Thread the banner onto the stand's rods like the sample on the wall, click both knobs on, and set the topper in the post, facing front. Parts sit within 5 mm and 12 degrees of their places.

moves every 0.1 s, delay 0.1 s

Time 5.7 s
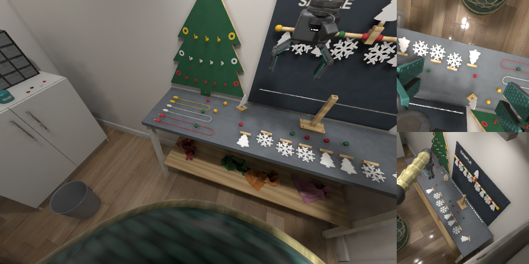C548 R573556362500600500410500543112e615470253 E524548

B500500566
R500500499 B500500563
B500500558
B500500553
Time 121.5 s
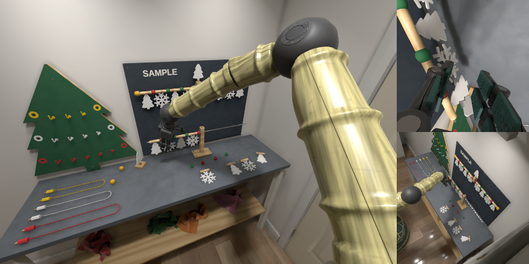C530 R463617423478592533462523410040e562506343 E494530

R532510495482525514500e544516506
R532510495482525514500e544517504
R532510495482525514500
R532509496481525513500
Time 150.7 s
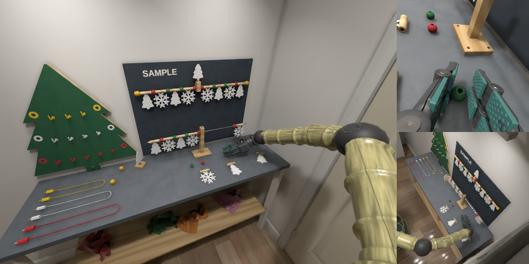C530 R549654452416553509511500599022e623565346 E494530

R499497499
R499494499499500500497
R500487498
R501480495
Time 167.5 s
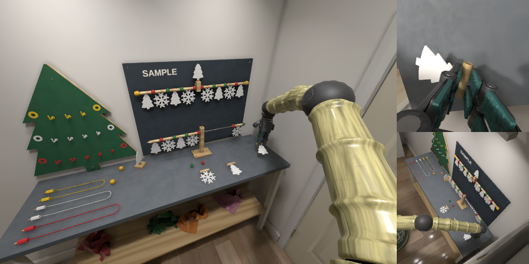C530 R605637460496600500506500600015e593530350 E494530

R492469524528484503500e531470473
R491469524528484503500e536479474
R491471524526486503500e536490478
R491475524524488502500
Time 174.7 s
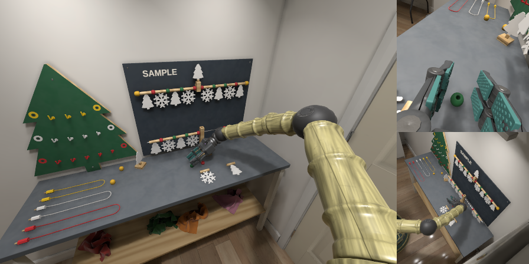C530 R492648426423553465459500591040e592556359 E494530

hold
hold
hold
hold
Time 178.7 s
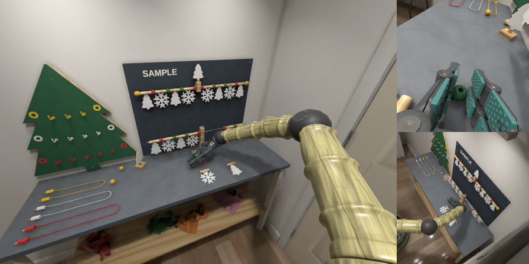C530 R492651426423553465459500591022e591557359 E494530

R499476499
R500481499
R500490500
hold
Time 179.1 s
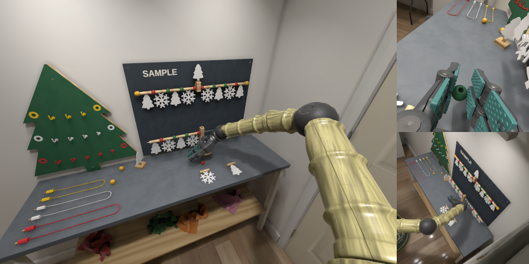C530 R492642426423553465459500591022e592552358 E494530

hold
hold
hold
R506498502502500498500
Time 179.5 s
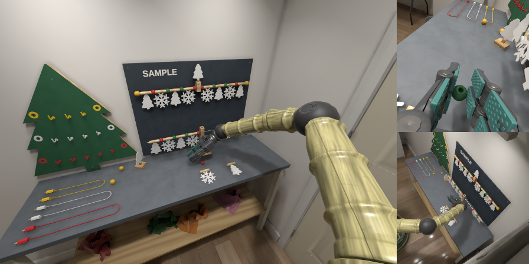C530 R492642426423553465459500591022e592552358 E494530

R514495506503501495500
R525490510506502491500
R535488514508503487500
R544485518510504484500e506462485
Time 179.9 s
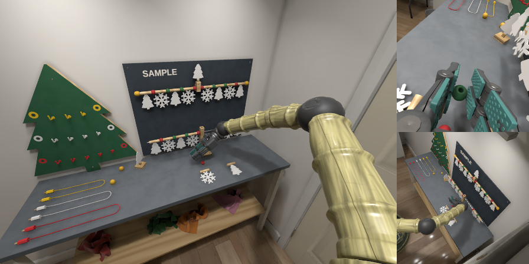C530 R500639429428562471461498592022e594542354 E494530

R550484521512505481500e503458483
R554482522513505480500
R554481522512505480500
R553482523512505480500
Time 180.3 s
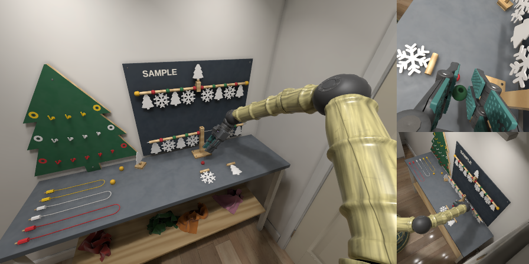C530 R523632438446583488467492594022e594524347 E494530

R553482523513504480500
R554482523513504480500e484467485
R554482522512505479500e481470487
R554482522512505479500
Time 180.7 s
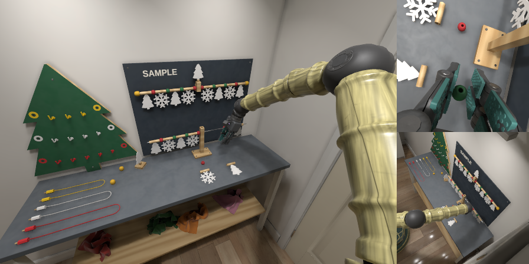C530 R547624448473596508470484594022e588510341 E494530

R553481523513505480500
R550482526513505480500
R547482530513505479500
R542483537512505479500
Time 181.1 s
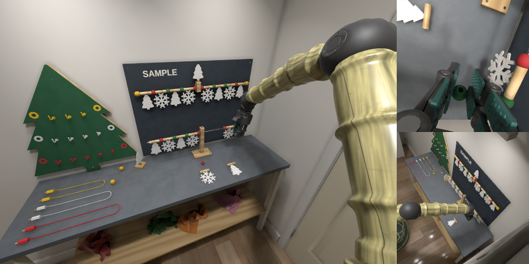C530 R570616458503596526471476593022e574502339 E494530

R536484543512505480500e456510513
R529489544512505482500e457519518
R523495541511504484500e459525519
R513503533508503487500e466527518
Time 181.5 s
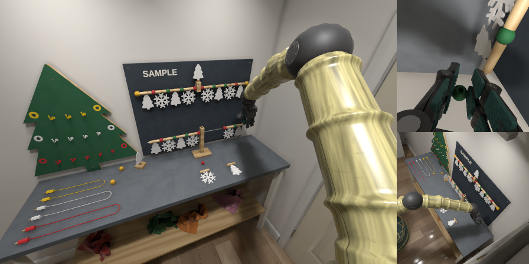C530 R586610475530586540471469590022e558510346 E494530

R503511524506502491500
R497517515
R493520508501500498500
R493516504
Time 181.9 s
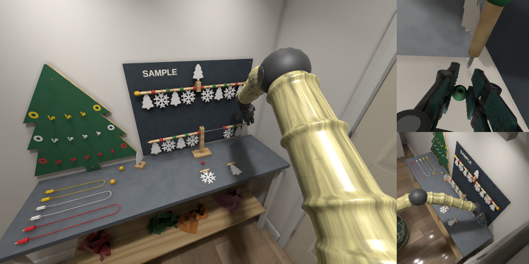C530 R588615485540580544469466589022e551519352 E494530

R495510502
R498504501
hold
hold
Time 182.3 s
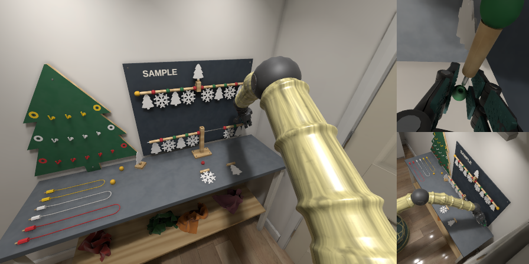C530 R587619486541580545469466589022e550521353 E494530

hold
hold
R498499498
R496500498
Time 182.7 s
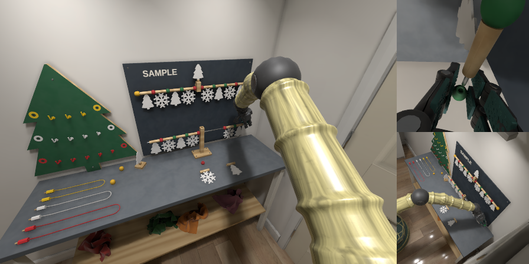C530 R586619486541580545469466589022e549521353 E494530

R494500498
R494500498
R494499498
R495499497
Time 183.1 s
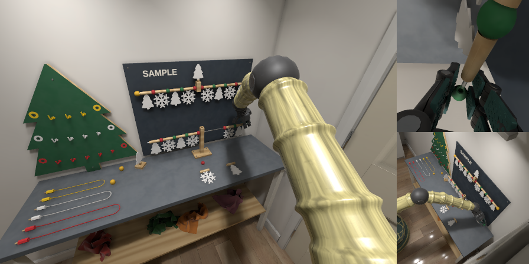C530 R584619485541580545469466589022e547520352 E494530

R495499497
R494499498
R494500498
R495500498
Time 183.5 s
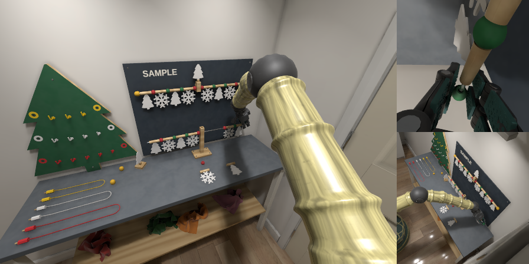C530 R582619484541580545469466589022e545519352 E494530

R495499498
R495500498
R496500498
hold
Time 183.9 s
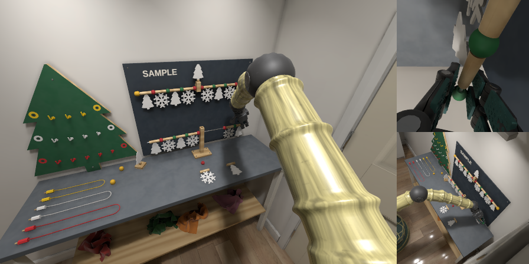C530 R580619483541580545469466589022e544519351 E494530

hold
hold
R494499497
R487499495
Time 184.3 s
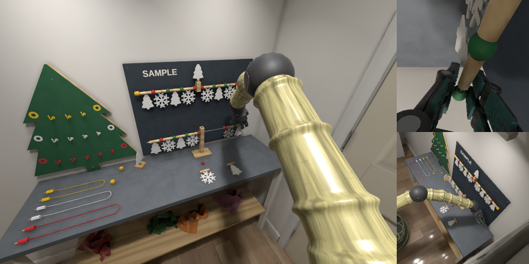C530 R579619483540580545469466589022e543518351 E494530

R484499494
R486499495501500500518
R492500497
R497500498
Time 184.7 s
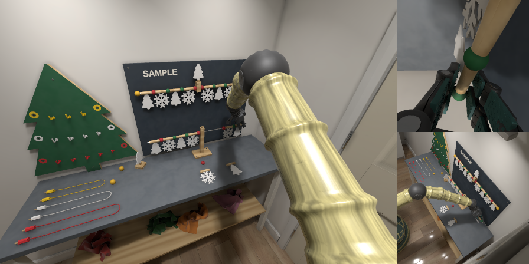C530 R573619481540579545469465588036e539517350 E494530

hold
R500499500
hold
hold
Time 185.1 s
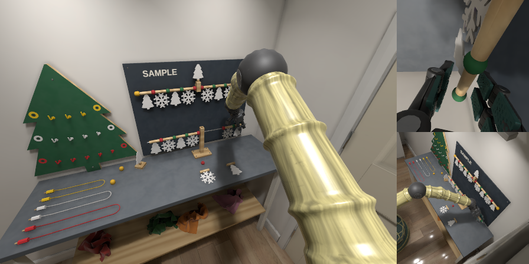C530 R573619481540579545469465588040e538517350 E494530

hold
hold
R500495498
R501490496
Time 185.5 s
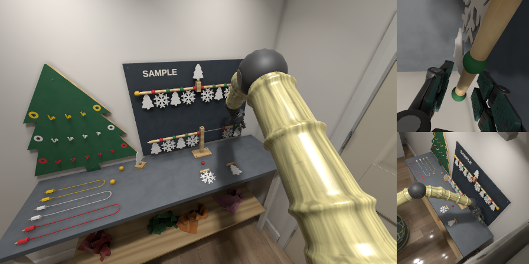C530 R573619481540579545469465589040e538516349 E494530

R500484490499500500500e504485491
R498483482498500501487e506478487
R494485472495500502500
R489490463492500503500
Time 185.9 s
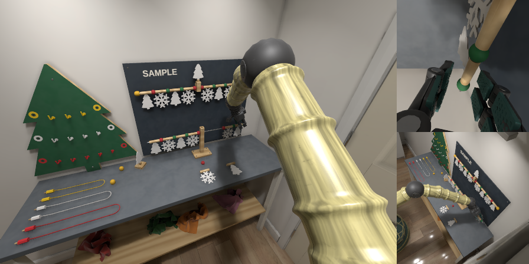C530 R573613475540581544469467589036e540507344 E494530

R481500456490500504500
R475507453488500505500
R469514455487499506500e508484488
R465518459487499506500e508491493
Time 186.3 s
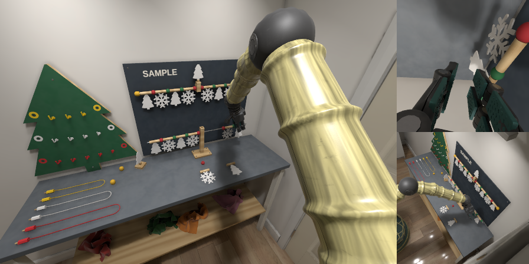C530 R564613456534589531470478593027e541497336 E494530

R460523462487500506500e504498498
R457524464486500506500e501502502
R456525466486500506500e500505505
R456525466487500507500
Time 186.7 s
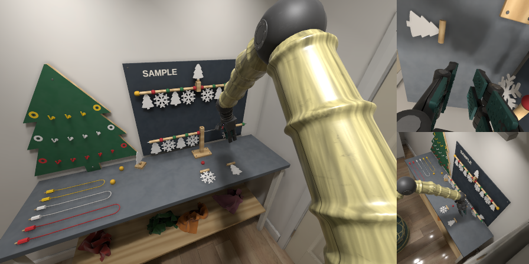C530 R546623440525596514471494595027e541497336 E494530

R457525466487499507500
R457525466487499506500
R456526466487500506500
R458526468487500506500e500516512
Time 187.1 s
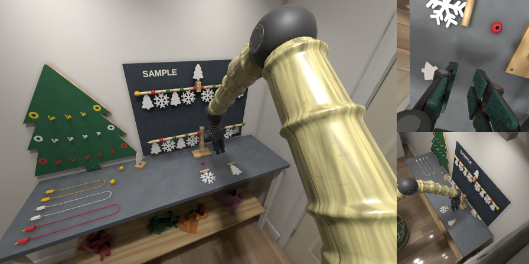C530 R526634425516599496470509595027e539501339 E494530

R465526474489500505500
R473528482491500505500
R481527491493500504500
R489524498496500502500
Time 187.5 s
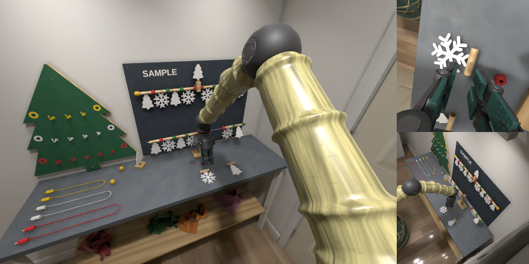C530 R512645416509598482469520593027e538509345 E494530

R496517501
R498510501
R499505500
hold
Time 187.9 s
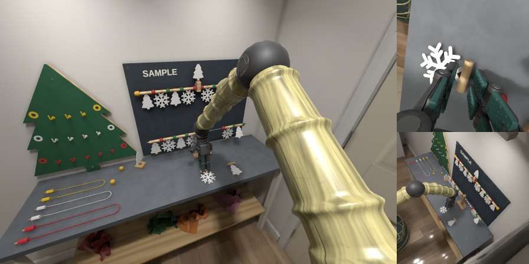C530 R510652416508597479468522592027e537513348 E494530

hold
hold
hold
R500501500
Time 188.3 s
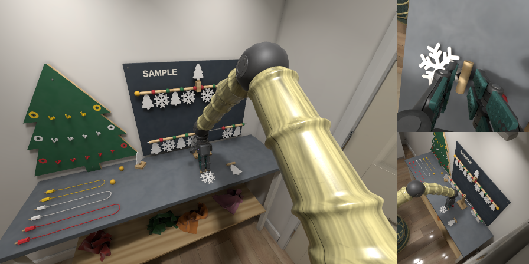C530 R510652416508598479468522592027e537513348 E494530

R501502500
R501502499499499500500
R501503499
R501504500
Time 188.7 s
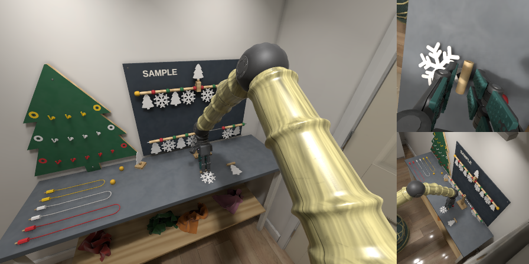C530 R510653416508597479467523592027e537514348 E494530

R500505500
R500505500
R500505500
R500505500
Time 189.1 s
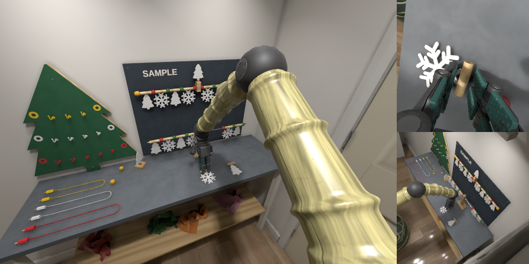C530 R511655416508597479468523592027e537516349 E494530

R499505499
R499503499
R500500500
hold
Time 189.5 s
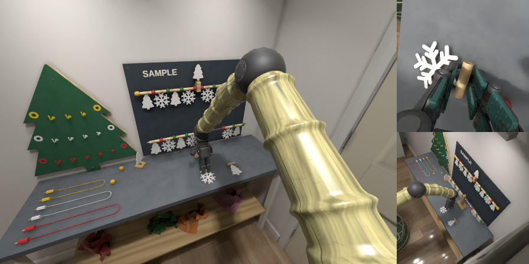C530 R511656416508597479468523592027e537516349 E494530

hold
hold
hold
hold
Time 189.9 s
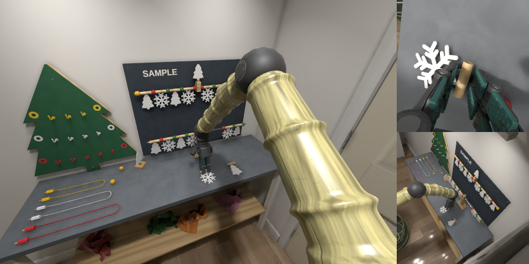C530 R511656416508597479467523592027e537516349 E494530

R499500499500500500482
hold
hold
hold
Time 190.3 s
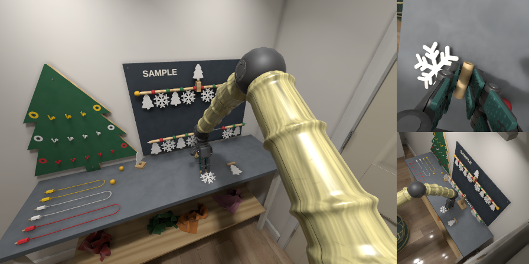C530 R511656416508597479467523592015e537516349 E494530

R500499500
R500495500
R500487500
R500480500
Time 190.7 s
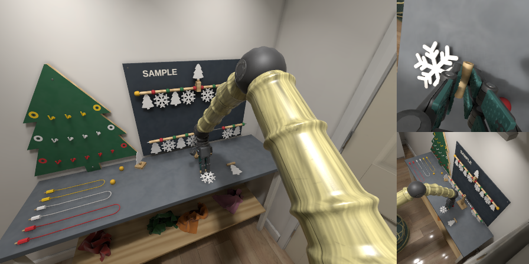C530 R511655416508597479467523592015e537514348 E494530

R500476500
R500476500
R500483500
R500492500
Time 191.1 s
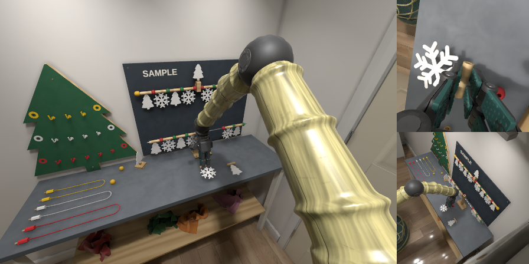C530 R511645416508597479467522592015e538509345 E494530

hold
hold
hold
R505498503502500501500
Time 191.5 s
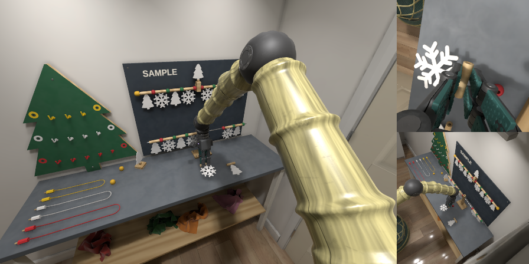C530 R511644416508597479468523592015e538508344 E494530

R512496508504500502500
R523492516506500503500e522494499
R533490524509500503500e529493498
R541487529511500504500e535492496
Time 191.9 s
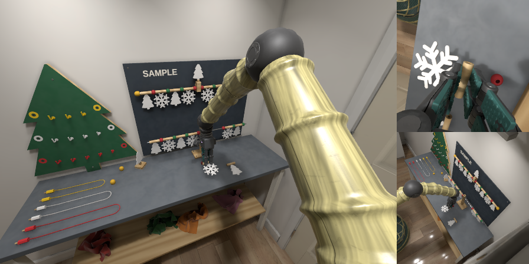C530 R518642421505599486467515593015e547506344 E494530

R546485532512500504500e538492495
R548484534513500505500
R548485534514500505500
R548485534514500505500
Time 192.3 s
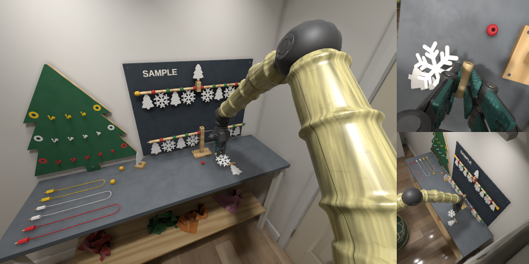C530 R539635435498600504466496594015e564503341 E494530

R547485534513500504500
R547485534513501504500e543505495
R547485534513501505500
R548485534514500505500
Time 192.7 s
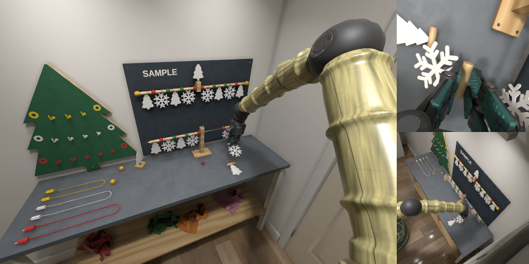C530 R561628450492597524468475591015e584505339 E494530

R548485534514500505500
R546485534513500505500
R546484534513500505500
R544485533513500504500
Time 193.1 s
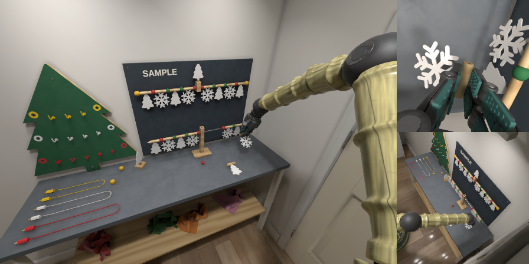C530 R582622465485589542470455584015e603513336 E494530

R539486532512500504500e537525497
R526490530509501503500e525526502
R514493528507501502500e511522507
R501496523504500501500e499517510
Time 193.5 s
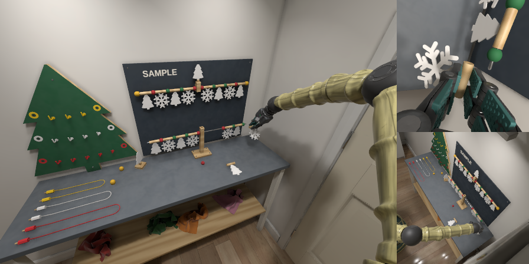C530 R597617478481581555474442577015e613524337 E494530

R494497518e492512511
R493499512
R495500507
R496499503
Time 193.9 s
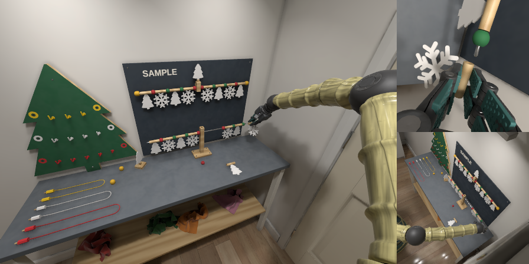C530 R596616485480580557474440576015e611528341 E494530

R498499501
hold
hold
hold
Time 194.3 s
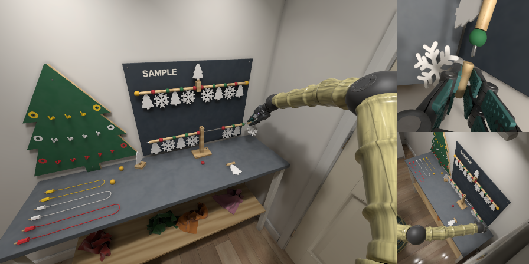C530 R596616486480580557474440575015e610528341 E494530

hold
R498499499
R496498499
R494498498
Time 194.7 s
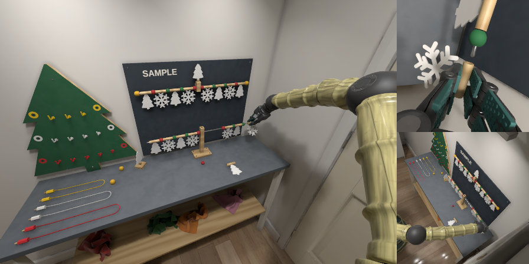C530 R595616486480580557474440575015e610527341 E494530

R494499498
R494499498
R495500498
R495500497
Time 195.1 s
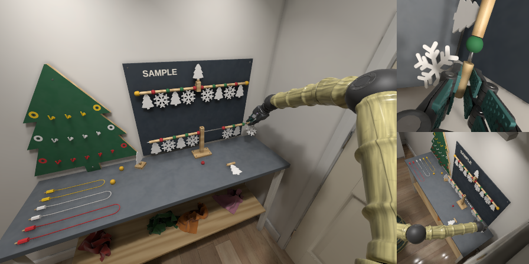C530 R593616485480580557474440575015e609526341 E494530

R494499497
R494499497
R494499498
R495499498
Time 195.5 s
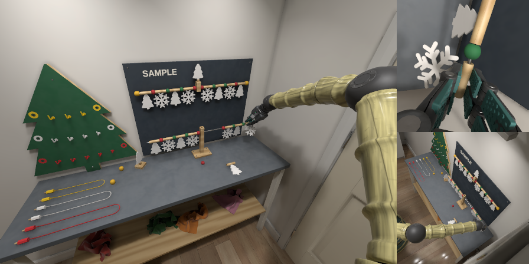C530 R591616484480580557474440575015e608525341 E494530

hold
hold
hold
R497499498
